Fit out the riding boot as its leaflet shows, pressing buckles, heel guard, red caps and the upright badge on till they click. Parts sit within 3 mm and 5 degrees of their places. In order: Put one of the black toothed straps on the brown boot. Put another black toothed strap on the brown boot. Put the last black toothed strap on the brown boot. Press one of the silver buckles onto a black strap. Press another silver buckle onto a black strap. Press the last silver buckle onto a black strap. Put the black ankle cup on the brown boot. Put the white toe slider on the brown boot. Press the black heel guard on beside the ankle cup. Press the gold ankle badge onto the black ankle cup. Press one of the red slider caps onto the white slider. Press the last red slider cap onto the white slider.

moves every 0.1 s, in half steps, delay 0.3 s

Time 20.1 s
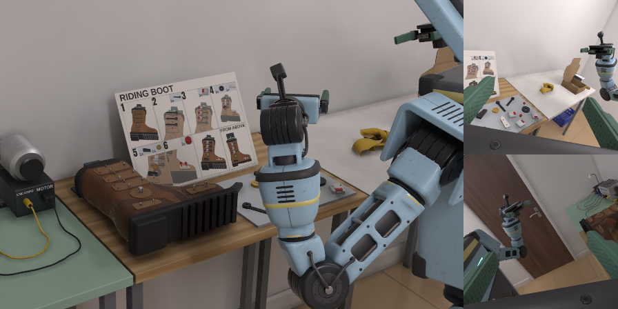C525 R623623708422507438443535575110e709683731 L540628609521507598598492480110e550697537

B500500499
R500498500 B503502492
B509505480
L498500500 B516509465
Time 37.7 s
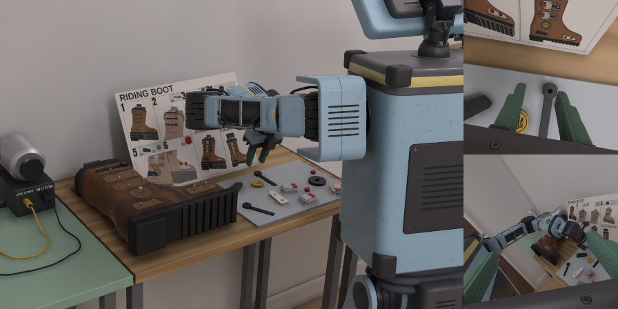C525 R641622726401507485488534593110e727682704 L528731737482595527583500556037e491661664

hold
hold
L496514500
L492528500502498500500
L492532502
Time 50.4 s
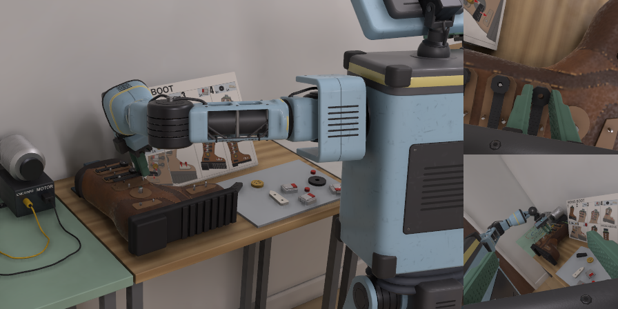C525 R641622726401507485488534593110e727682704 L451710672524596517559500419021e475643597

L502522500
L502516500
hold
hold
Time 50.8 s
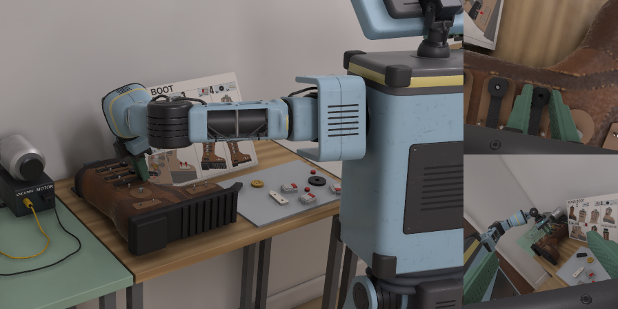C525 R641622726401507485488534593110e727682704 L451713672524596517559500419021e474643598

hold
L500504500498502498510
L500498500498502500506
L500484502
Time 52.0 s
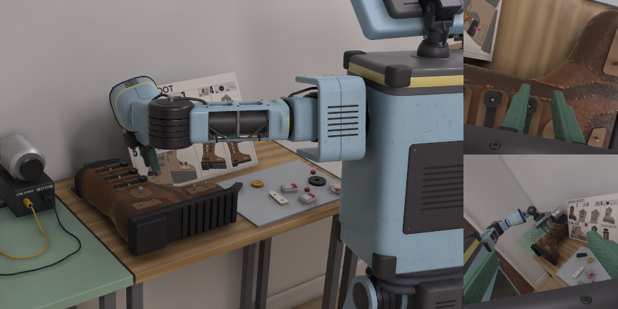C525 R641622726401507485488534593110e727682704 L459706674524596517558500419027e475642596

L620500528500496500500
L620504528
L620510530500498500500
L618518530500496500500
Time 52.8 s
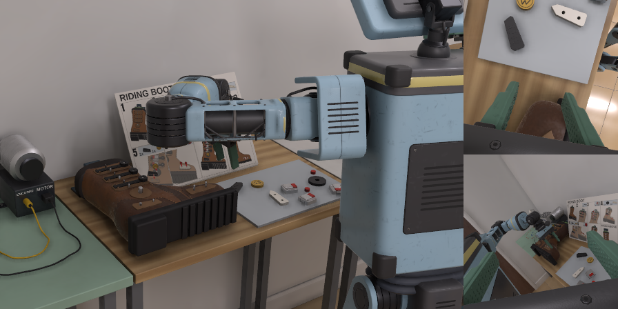C525 R641622726401507485488534593110e727682704 L513708687523596517562499421054e473646607

L610542528500498500500
L610546526502496500500e524540607
L607548524
L595546523502496500500
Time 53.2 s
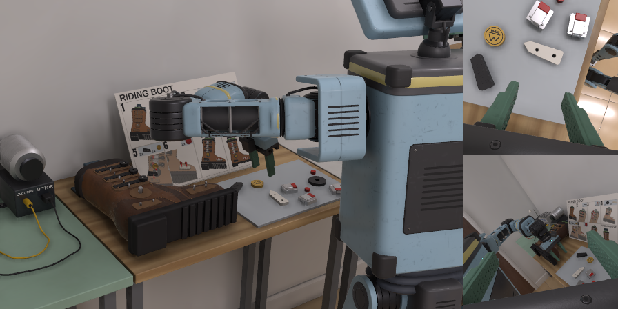C525 R641622726401507485488534593110e727682704 L537716694522596518563500423054e474653628

L579544520
L557536513
L534530508
L516518503
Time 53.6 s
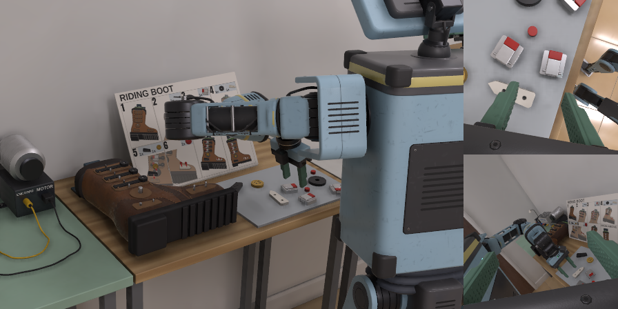C525 R641622726401507485488534593110e727682704 L556725698522596519565500424054e480660645

hold
hold
hold
L502516504500498500500
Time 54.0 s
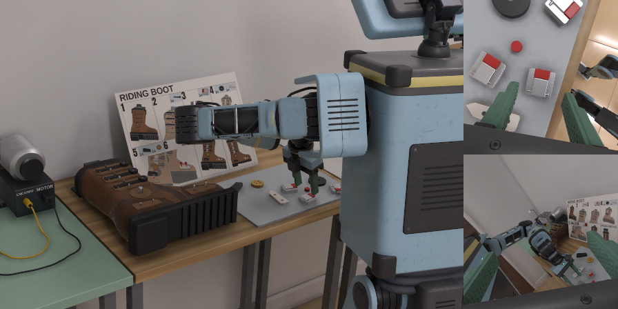C525 R641622726401507485488534593110e727682704 L563731700522596519565500424054e485666653

L504534506
L506540506500498498500
L506534506e508512508
L504522506500500500500e506506508
L504510504e504504506
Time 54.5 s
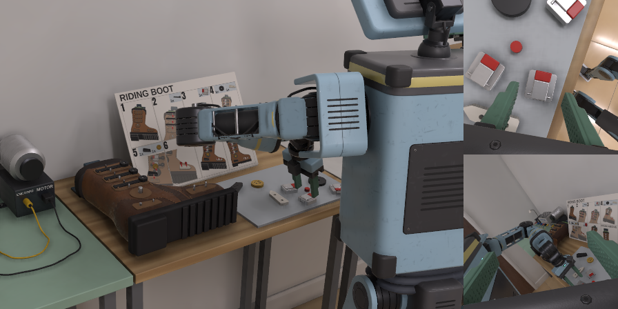C525 R641622726401507485488534593110e727682704 L563734700522596519566500425054e486668653

L502504500
hold
hold
L500500500500500500475
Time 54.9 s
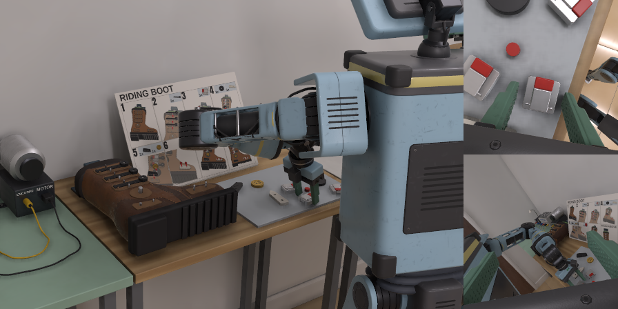C525 R641622726401507485488534593110e727682704 L565740701522596519566499425054e488671654

hold
hold
L500500500
hold
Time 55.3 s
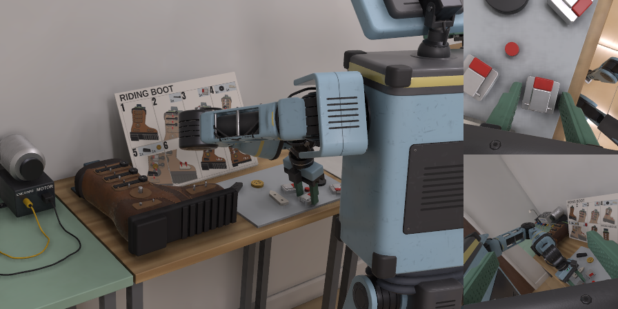C525 R641622726401507485488534593110e727682704 L565740701522596519566500425040e488671654

hold
L500484500
L496466500
L472456497500494500500
L446452495500486500500
L419454490500468500500
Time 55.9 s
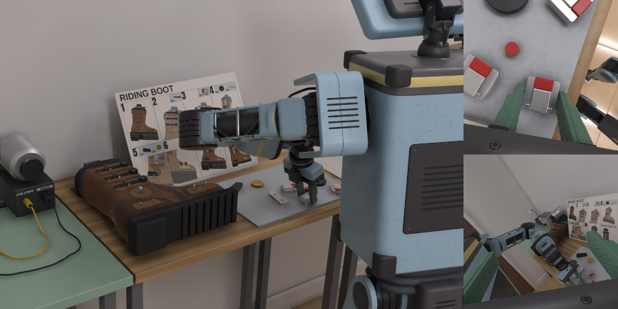C525 R641622726401507485488534593110e727682704 L565739701522596519566499425038e487670654

L405460489500450500500
L399464489500438500500
L401466489500434500500e474462427
L401468489500432500500
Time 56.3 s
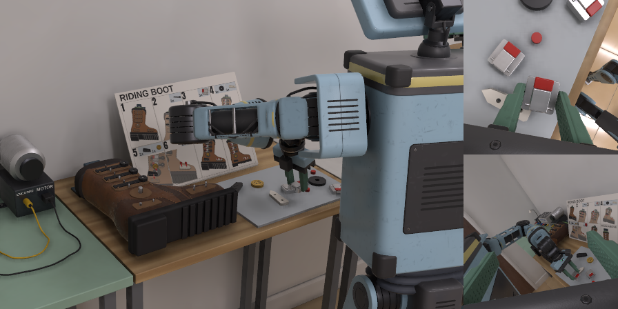C525 R641622726401507485488534593110e727682704 L554729700520596522575500434038e481663646

L401470489500432500500
L401472489498432502500
L401470491498432502500
L401470491500432502500
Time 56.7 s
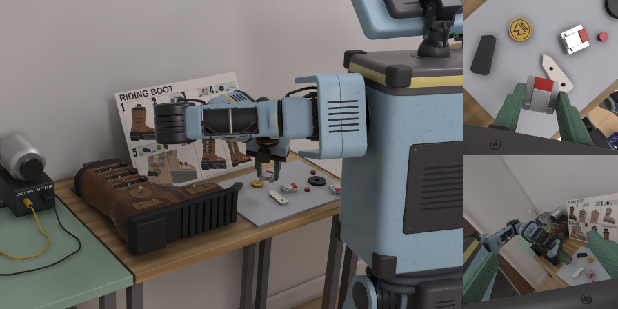C525 R641622726401507485488534593110e727682704 L532721697508596529597499477038e475656629

L399472489500432502500
L399474489500432500500
L401474489500434500500
L399476489500434502500
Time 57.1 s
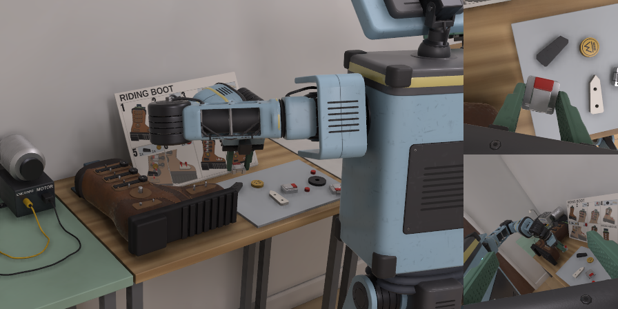C525 R641622726401507485488534593110e727682704 L511715695492596528596500527038e473651617

L399478489500432502500
L399480489500432502500
L399482489500432500500
L399484489498432500500
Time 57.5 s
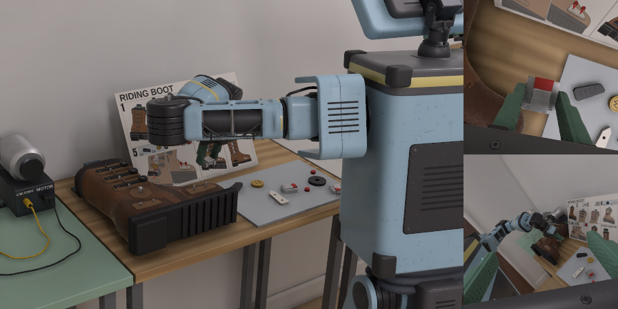C525 R641622726401507485488534593110e727682704 L489709693480596521571500571038e473647611

L399488489498432502500
L399492491500434502500e499496522
L397496489500434502500
L397498489500434502500
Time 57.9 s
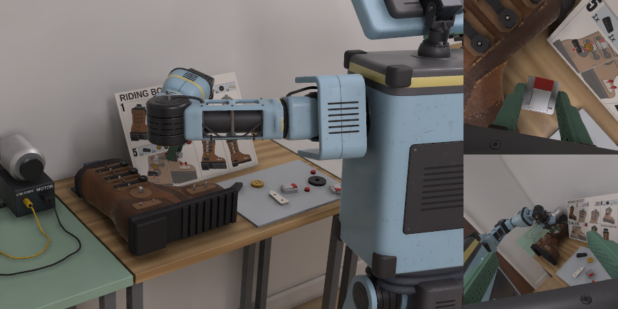C525 R641622726401507485488534593110e727682704 L464705690472596505520500598038e473647612

L399506489498434502500
L409508491498442502500
L424512494500452502500
L444516495500470502500
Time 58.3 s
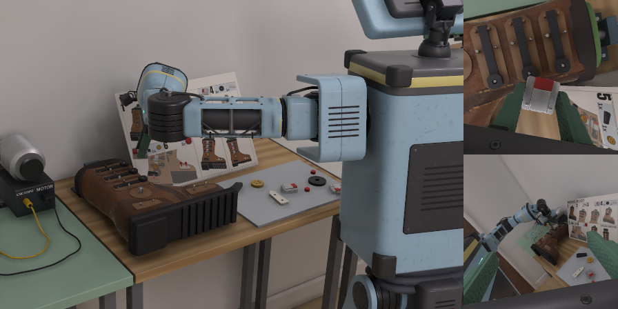C525 R641622726401507485488534593110e727682703 L444704687473596493476500597038e473647617

L462520496500486502500
L482514499
L494506500
L500502502500500500500
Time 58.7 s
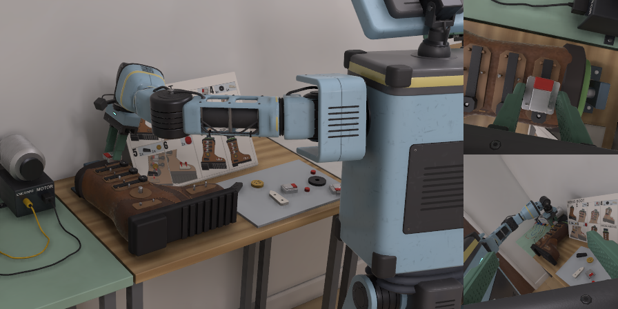C525 R641622726401507485488534593110e727682703 L427707685477596483442501582038e474650627

hold
L500500500
L500500500
L502506500
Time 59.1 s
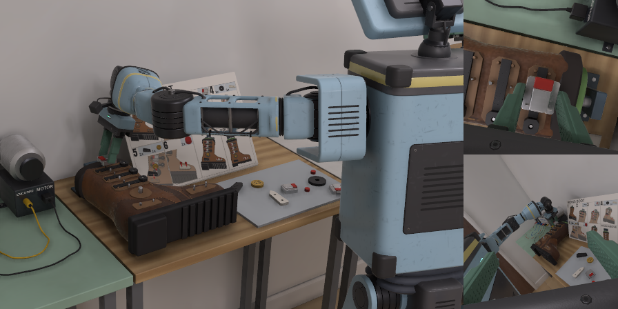C525 R641622726401507485488534593110e727682703 L425708685477596483441500581038e474650628

L504514500
L504514500
L502512502
L500514500
L500518500
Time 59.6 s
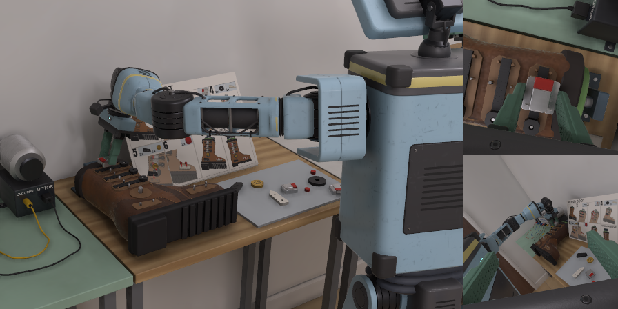C525 R641622726401507485488534593110e727682703 L425710685477596482441500581038e474650628

L498522500
L498522500
L498522498
hold
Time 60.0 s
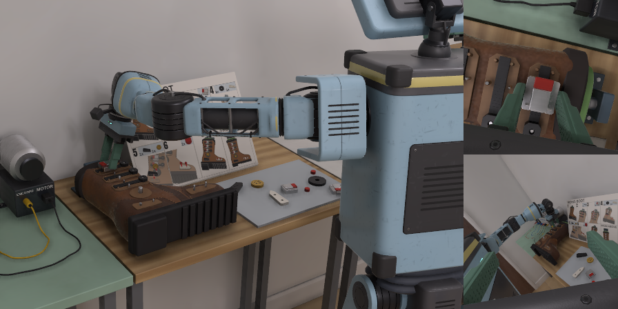C525 R641622726401507485488534593110e727682703 L426713685477596482441501581038e474652628

hold
hold
L498508500
L500498500
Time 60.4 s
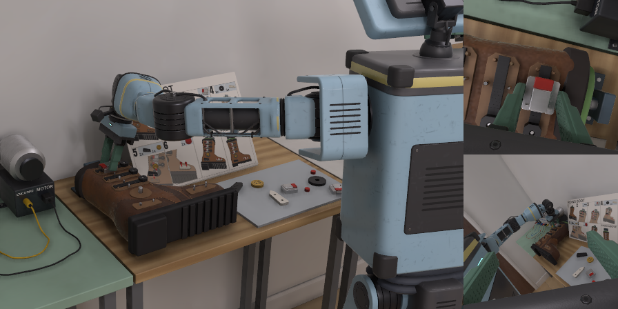C525 R642622725401507485488534593110e727682703 L426714685476596483441499581038e474652628

L500496500
hold
hold
hold
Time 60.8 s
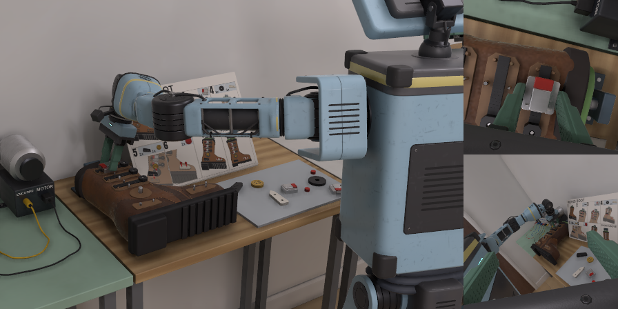C525 R641622726401507485488534593110e727682704 L426714685476596483441499581038e474652627

L500498500498500500510
L500496500498500500504
L500482500
L502468500
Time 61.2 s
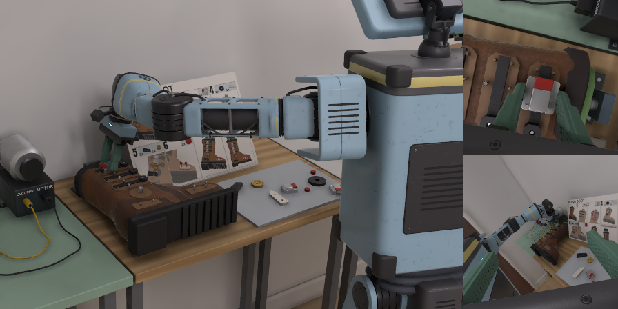C525 R641622726401507485488534593110e727682703 L426714685476596483441499581038e474652627

L512466501
L528472505
L553480509500504500500
L577486514500510500512
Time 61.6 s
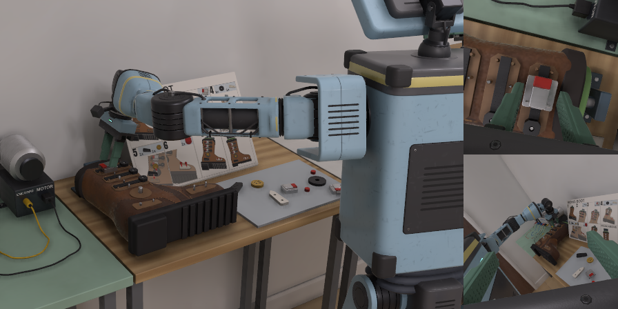C525 R641622726401507485488534593110e727682703 L426710685476596483441500581042e474650627

L599496517500520500500
L611504520500530498500e497494482
L617510520498540498500e497494490
L617512520498544498500
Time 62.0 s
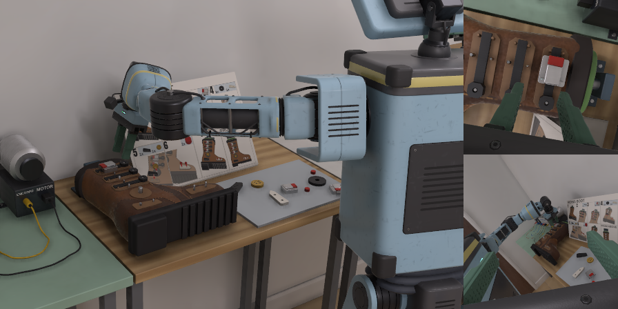C525 R641622726401507485488534593110e727682703 L437705687475596484444500583049e473649624

L615512522500546498500
L617516522500546498500
L617518522500546498500
L615518522500546498500
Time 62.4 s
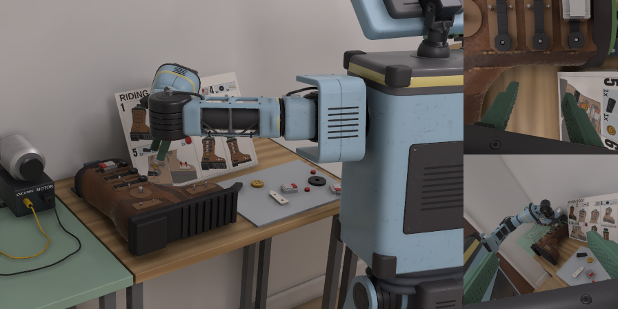C525 R641622726401507485488534593110e727682704 L461706692472595490468500595054e473648621

L615518522500546500500
L615520520500546500500
L615520520500546498500e515516555
L615520522500546498500e519516561
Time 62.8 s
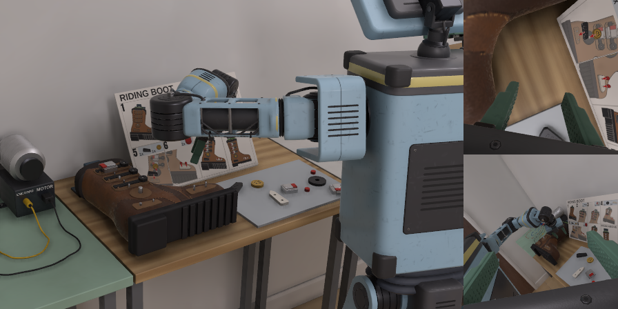C525 R641622726401507485488534593110e727682704 L489710697471596502507500600054e474652629

L615518522500546500500e524520567
L615522520500546500500
L613522522500546500500
L613520522500546498500
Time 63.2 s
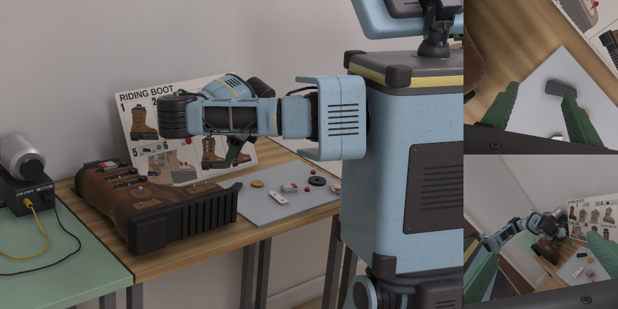C525 R641621725401507485488534593110e727682704 L511714702473596511536500593054e477655638

L613520520500546498500e548524576
L613520520500546500500e554520575
L615522522500546500500e562522573
L615522522500544500500e566522569
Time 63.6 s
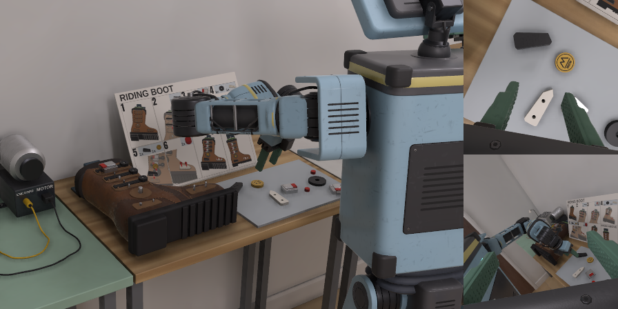C525 R641622726401507485488534593110e727682704 L536718706478596519566500575054e485661654

L613526518500544498500e570522564
L611524520500544498500e571518556
L599522519500540500500e567514547
L585520516500532500500e560512537
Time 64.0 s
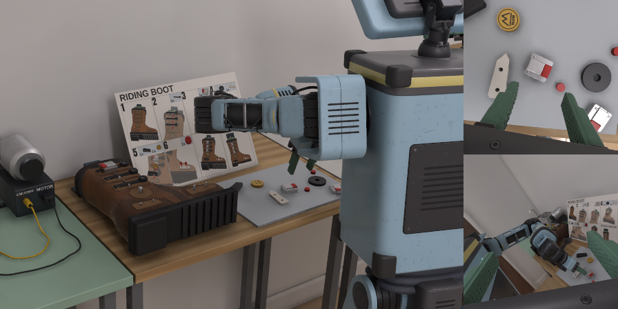C525 R641622726401507485488534593110e727682704 L561723711485596525588501548054e498666671

L563522511500520498500
L542516508502510498500
L520510503
L506504500
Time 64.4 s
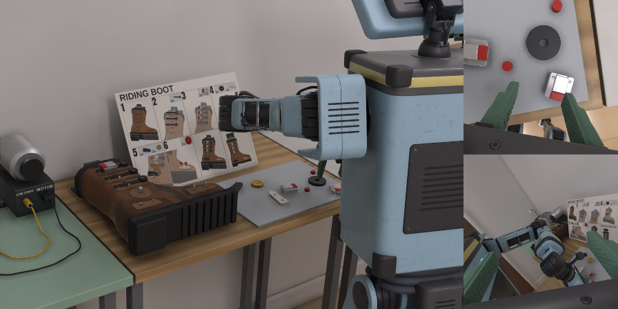C525 R641622726401507485488534593110e727682703 L585729715494596528598500519054e515670683

hold
hold
L498518504500498500500
L496534508500496502500
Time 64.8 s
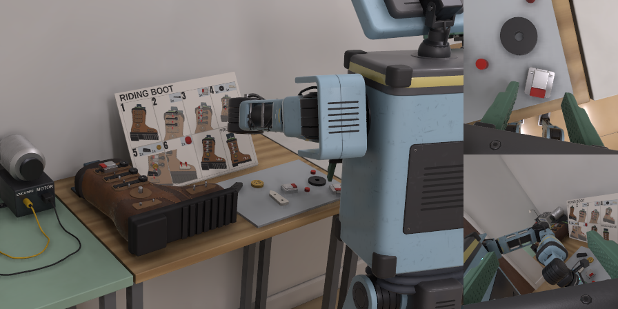C525 R641622726401507485488534593110e727682704 L589731716496596529599500517054e517671683

L497540510
L499532512
L498522506
L498512502
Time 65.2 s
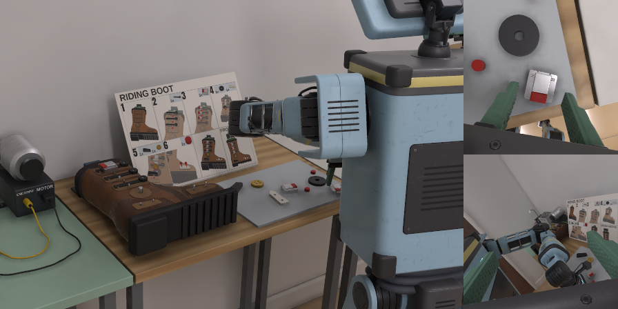C525 R641622726401507485488534593110e727682703 L588736717494596529598500518054e518673683

L500504502
hold
hold
L500500500500500498475
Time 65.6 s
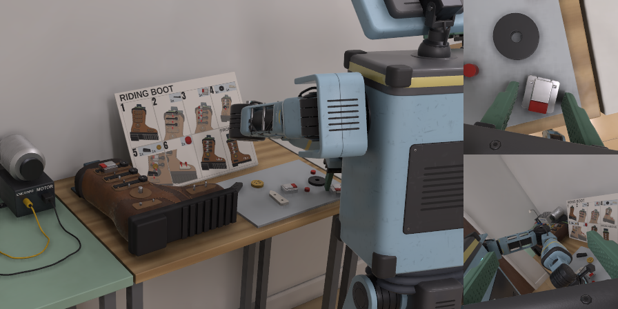C525 R641622726401507485488534593110e727682704 L588740718494596529598501518054e519676682

hold
hold
hold
hold
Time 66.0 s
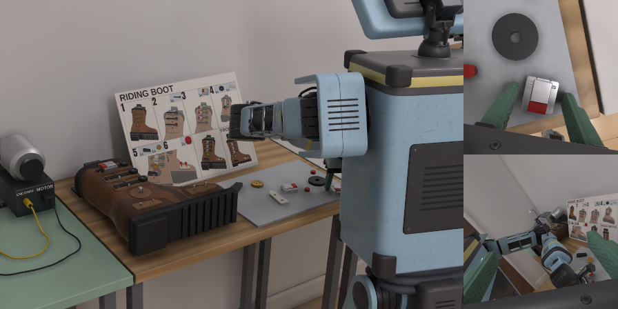C525 R641622726401507485488534593110e727682703 L588740718495596529598500518054e518676682

hold
hold
hold
hold
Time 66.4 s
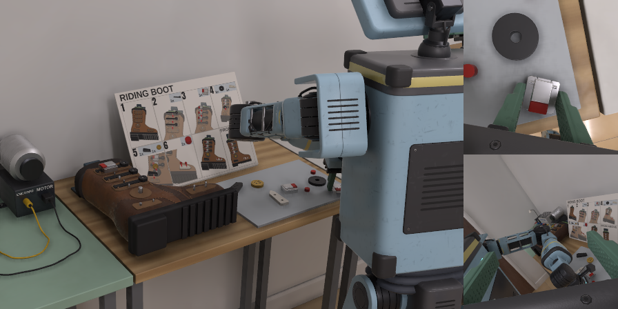C525 R641622726401507485488534593110e727682703 L588740718495596529598500518038e518676682

hold
L500484500
L496468498
L474456493500502500500
L445456485498504502500
L417458478498510500500e420458462
L398460473500516500500e401452439
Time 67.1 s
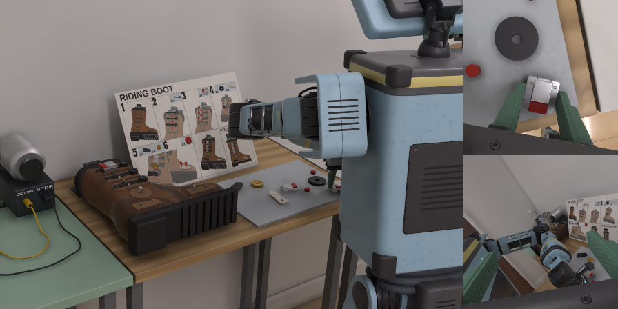C525 R641622726401507485488534593110e727682704 L588736718495596529598500518038e518674682

L388464470500522500500e398452419
L388466470498524500500e403452405
L388470468496524500500e412454395
L388468470498526500500e422454386
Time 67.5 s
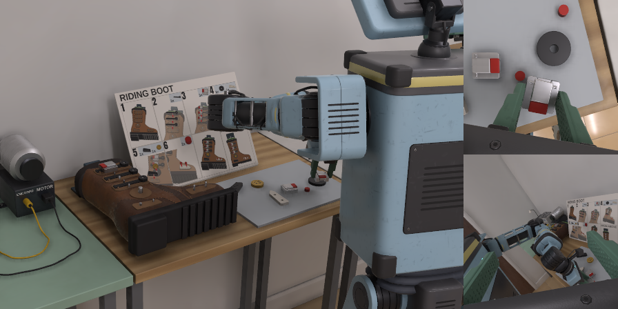C525 R641622726401507485488534593110e727682704 L568726713498596530600500509038e496663669

L390470470498526500500e436456381
L388470468498526500500e449460377
L388470470500526500500e463464378
L388474468500526500500
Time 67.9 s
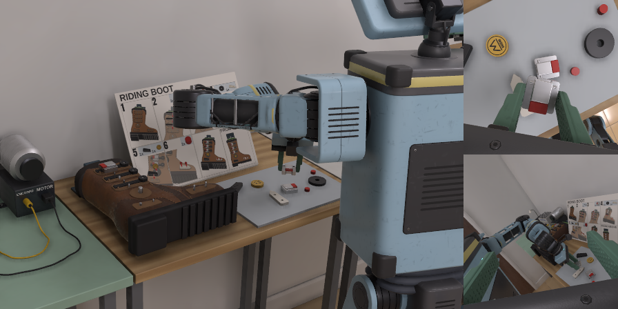C525 R641622726401507485488534593110e727682703 L547720707503596529600500492038e482656651

L388474470498526500500
L388474470498526500500
L386476470500526500500
L386476470500526500500
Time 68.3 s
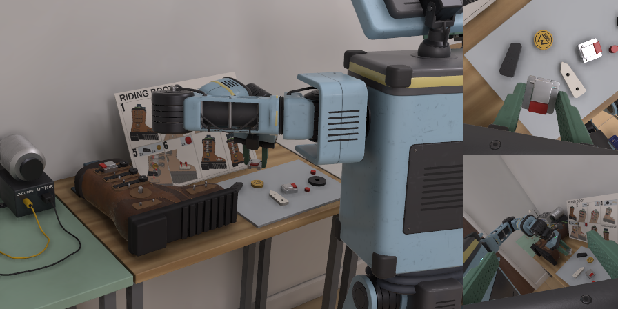C525 R641622726401507485488534593110e727682703 L523713700508596528596500473038e473648625

L386480468498526500500
L388482468498526500500
L386486470500528500500
L384488470500528500500
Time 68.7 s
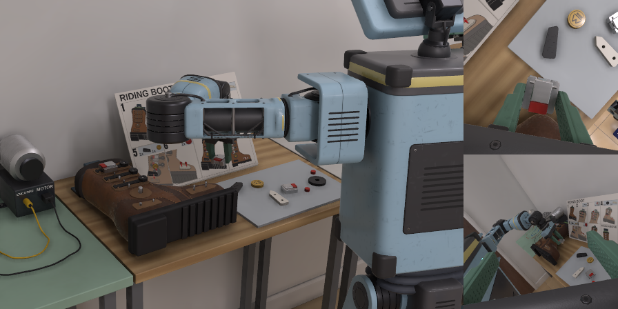C525 R641622726401507485488534593110e727682704 L498708693513596526590500456038e473644606

L386492470500526500500
L386496470500526500500
L384500468500526500500
L388504470500526500500
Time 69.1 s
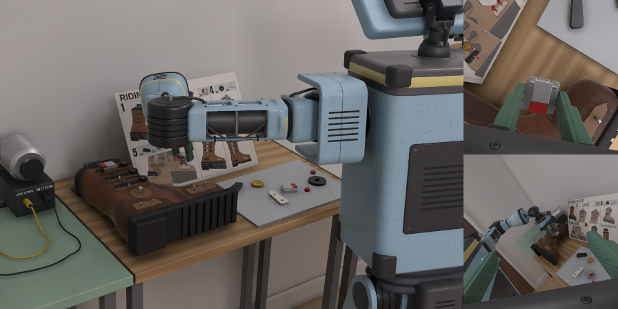C525 R641622726401507485488534593110e727682703 L473704686518596523579500439038e474643599

L400508473500522500500
L415512478500518502500
L439518485498512502500
L461520490498506502500e497500528
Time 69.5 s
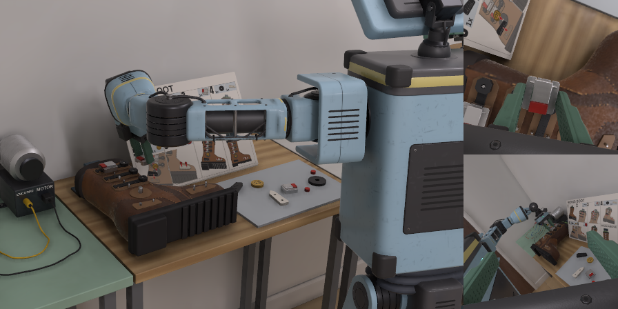C525 R641622726401507485488534593110e727682703 L446704679523595519565500424038e473644605

L482514495
hold
hold
hold
